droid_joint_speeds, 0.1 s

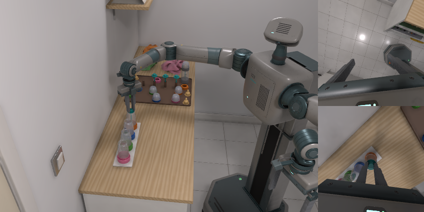R joints 87 45 -86 79 -92 92 -71, 695 -360 142, 0 0 -100, -97 -26 0, 22. L joints 10 104 1 115 108 -94 24, 406 547 292, 0 0 -100, 0 -100 0, 128. Torso joints 741. Base. Camera 1032 979 1111, -29 -77 -57, -94 35 1

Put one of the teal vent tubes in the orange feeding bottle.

[0.01, 0.00, 0.01, 0.00, 0.01, 0.01, 0.00, 0.85, 0.00, 0.00, 0.00, 0.00, 0.00, 0.00, 0.00, 0.00, 0.000, 0.000, 0.000, 0.00]
